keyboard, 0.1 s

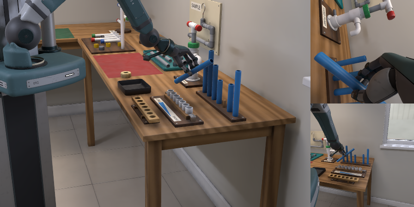R 148 474 1688, 55 82 -14, 57 -25 78, 16, tips 15 32 124, 25 62 126, 6 63 125. Base. Camera 1408, 0 34 94, 100 0 0

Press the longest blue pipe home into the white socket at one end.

> r5 k2 q1 l3 x15
